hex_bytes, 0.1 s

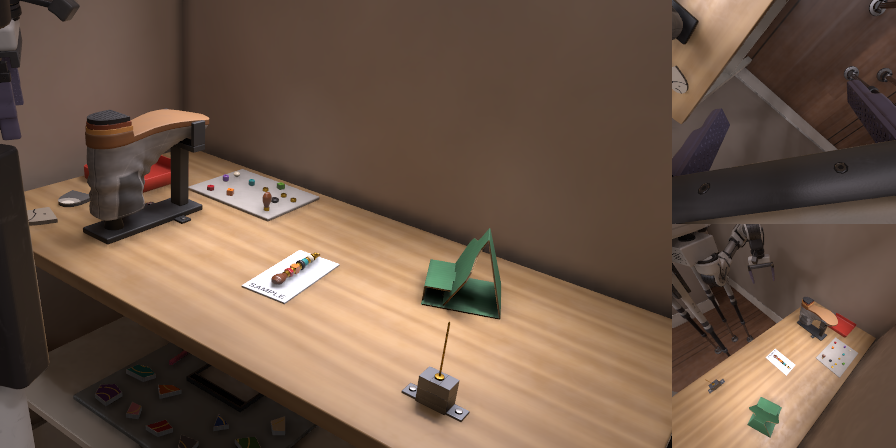R -389 273 876, 5 99 10, 34 8 -94, 110. Base. Camera 572, 4 41 91, 100 -9 0

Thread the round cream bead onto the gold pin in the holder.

8008008008008008000008BA7307F3
